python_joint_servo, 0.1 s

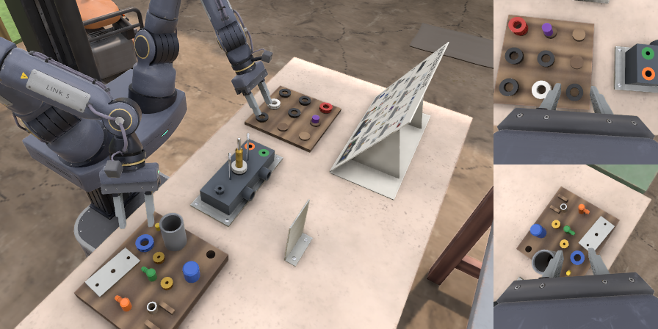R joints 19 13 30 114 -65 60 -84, 449 -304 126, 31 -39 -86, -79 -62 0, 48. L joints -8 9 -9 129 -58 18 -134, 434 240 67, 50 0 -87, 0 -100 0, 55. Torso joints 436. Base. Camera 890 -570 806, -36 57 -73, 84 54 1
right.servo_j([0.338, 0.230, 0.524, 1.997, -1.132, 1.046, -1.466])
right.gripper.move(0.048)
left.servo_j([-0.131, 0.160, -0.160, 2.256, -1.010, 0.316, -2.341])
left.gripper.move(0.055)
torso.move(0.436)
base.move(0.000, 0.000, 0.000)

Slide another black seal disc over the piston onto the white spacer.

left.servo_j([-0.150, 0.201, -0.205, 2.267, -1.120, 0.268, -2.235])
